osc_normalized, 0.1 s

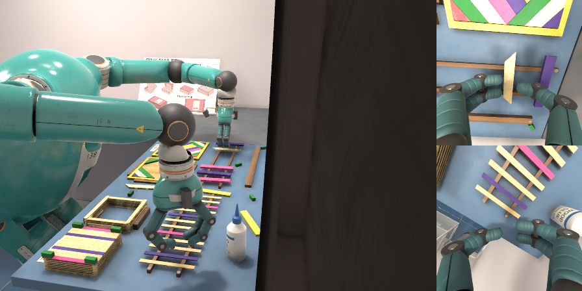R 456 -485 870, 1 1 -100, 88 47 1, 20, tips 0 -19 129, 12 18 131, -12 18 131. L 555 171 830, -1 0 -100, 19 98 0, 21, tips 0 20 130, 12 -18 131, -12 -18 130. Base. Camera 522 -1040 1272, 1 94 -34, 100 -1 0

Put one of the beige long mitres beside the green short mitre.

[0.000, 0.000, 0.000, 0.000, 0.000, 0.000, 0.68, 0.000, 0.000, 0.000, 0.000, 0.000, 0.000, 0.000, 0.000, 0.000, 0.002, 0.001, -0.001, 0.000, 0.000, 0.000, 0.66, 0.000, 0.000, 0.000, 0.000, 0.000, 0.000, 0.000, 0.000, 0.000, 0.000, 0.000, 0.000]
